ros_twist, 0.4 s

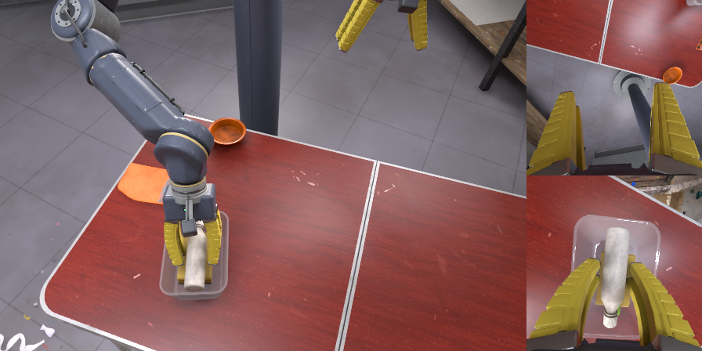R 760 -103 53, 42 2 -91, 6 -100 0, 47. L 474 237 350, 0 0 -100, 7 -100 0, 110. Camera 1117 35 778, -61 -1 -79, -2 100 0

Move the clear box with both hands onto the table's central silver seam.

right_twist: {linear: {x: -0.002, y: 0.000, z: 0.076}, angular: {x: 0.00, y: 0.00, z: 0.00}}
right_gripper: {position: 0.046}
left_twist: {linear: {x: 0.120, y: -0.107, z: -0.081}, angular: {x: -0.04, y: -0.19, z: 0.00}}
left_gripper: {position: 0.061}
